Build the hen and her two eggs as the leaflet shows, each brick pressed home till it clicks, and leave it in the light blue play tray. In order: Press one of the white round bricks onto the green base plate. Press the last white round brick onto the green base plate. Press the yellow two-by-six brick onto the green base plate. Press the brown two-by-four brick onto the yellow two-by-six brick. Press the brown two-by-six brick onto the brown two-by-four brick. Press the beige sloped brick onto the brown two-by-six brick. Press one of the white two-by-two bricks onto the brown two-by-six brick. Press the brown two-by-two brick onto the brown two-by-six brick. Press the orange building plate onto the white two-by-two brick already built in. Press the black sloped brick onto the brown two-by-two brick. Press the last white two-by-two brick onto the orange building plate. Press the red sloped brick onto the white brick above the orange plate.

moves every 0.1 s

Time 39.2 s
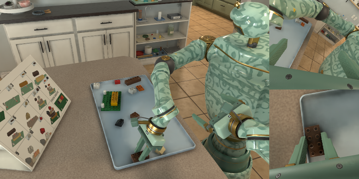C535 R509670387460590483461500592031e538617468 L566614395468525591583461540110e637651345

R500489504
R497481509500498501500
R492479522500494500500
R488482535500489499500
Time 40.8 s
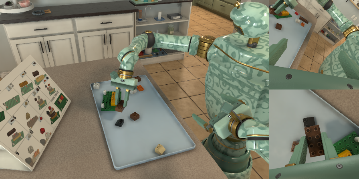C535 R487655449486590458406500533031e522612538 L566614395468525591583461540110e637651345

R485500547500482500500
R485501546500482500500
R486503544500483499500
R488505539501486499500
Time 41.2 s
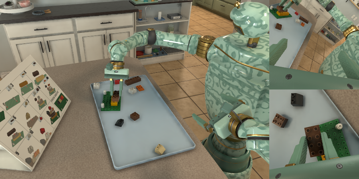C535 R481656468497590456400500508031e526613550 L566614395468525591583461540110e637651345

R492509528501491500500
R495512517500495500500
R498508508
hold
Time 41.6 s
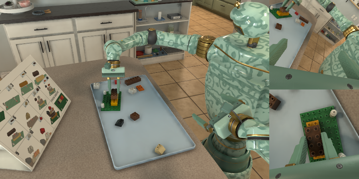C535 R478660477501590456400501499031e528615553 L566614395468525591583461540110e637651345

hold
hold
hold
R500503500500500501500
R501506500
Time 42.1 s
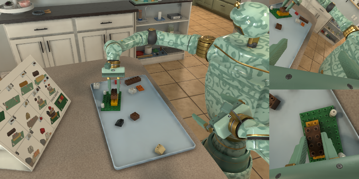C535 R478660477501590456400500499031e528615553 L566614395468525591583461540110e637651346

R502507500
R503505500
R501503501
R499502502
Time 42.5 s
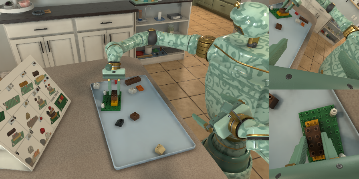C535 R478662477500590455400499499031e528616554 L566614395468525591583461540110e637651346

R498501500
R498501498
R501501498
R504501500
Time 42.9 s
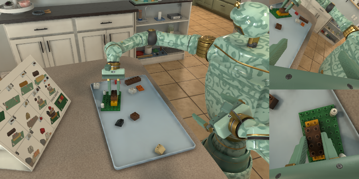C535 R478662477500590456400499499031e528615553 L566614395468525591583461540110e637651346

R504502501
R501502502
R499502501
R497501500
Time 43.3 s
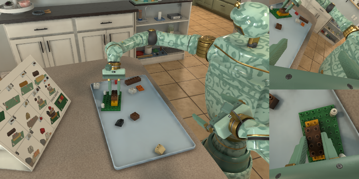C535 R478662477500590455400499499031e528616553 L567614395468525591583461540110e637651345

R500502500
R503503500501500500500
R503510499503500500500
R501516498505500498500
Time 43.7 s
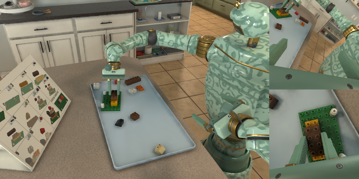C535 R478662477499590456400498499031e528616553 L567614395468525591583461540110e636651346

R501517498502500498500
R501514499497500499500
R501511500500500501500
R501509500504500501500
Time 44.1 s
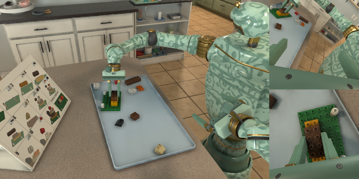C535 R478664476499590456400498499031e528617553 L567614395468525591583461540110e637651346

R500505500503500499500
R500500501499500498500
R500499501
hold
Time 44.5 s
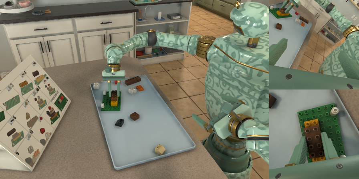C535 R478664476500590457400499499031e528616553 L566614395468525591583461540110e637651345

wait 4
R501500501
hold
hold
hold
R500500501500500500515
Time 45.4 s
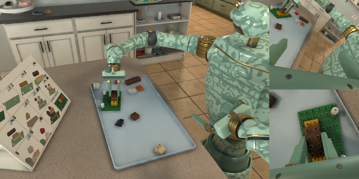C535 R478664476500590457400499499031e528616553 L566614395468525591583461540110e637651345

R500500501500500500511
hold
hold
R501493500
